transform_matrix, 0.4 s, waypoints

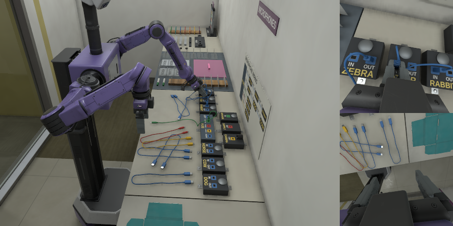R 346 -428 330, 0 0 -100, 0 -100 0, 94. L 645 320 60, 64 0 -77, -1 -100 -1, 15. Base. Camera 508 -1311 951, -5 84 -54, 100 6 0
right matrix: 1.000 0.001 0.001 0.346 0.001 -1.000 -0.001 -0.428 0.001 0.001 -1.000 0.330; gripper: 0.094
left matrix: 0.767 -0.010 0.642 0.645 -0.016 -1.000 0.004 0.320 0.642 -0.014 -0.767 0.060; gripper: 0.015
base: 0.000 0.000 0.000

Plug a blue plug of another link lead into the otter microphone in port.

right matrix: 1.000 0.001 0.002 0.346 0.001 -1.000 -0.001 -0.429 0.002 0.001 -1.000 0.330
left matrix: 0.767 -0.010 0.642 0.645 -0.016 -1.000 0.004 0.320 0.641 -0.014 -0.767 0.062; gripper: 0.028
base: 0.000 0.000 0.001
